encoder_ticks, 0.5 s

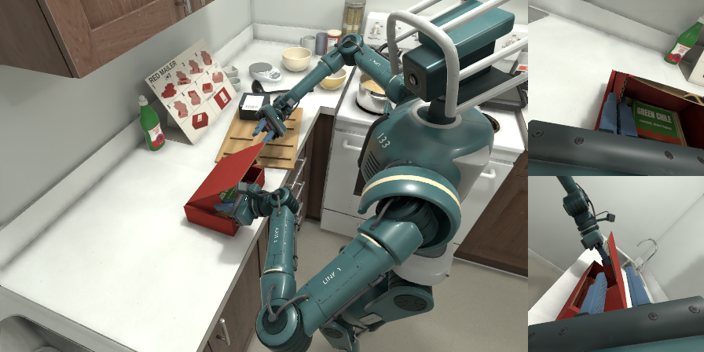R joints 104 43 -133 95 -141 -54 172, 478 -61 182, 2 100 1, 59 -2 81, 30. L joints 55 54 -75 131 1 -77 86, 503 185 110, 91 0 -40, 4 -100 8, 2. Torso joints 444. Base. Camera 148 690 788, 29 -67 -69, -93 -37 -3
3235,2542,531,3128,448,1439,4007,30,2671,2662,1192,3544,2056,1173,3027,2,444,0,0,2048

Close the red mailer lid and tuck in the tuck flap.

3218,2497,559,3126,472,1472,3984,30,2675,2662,1193,3540,2078,1176,3021,0,444,0,0,2048
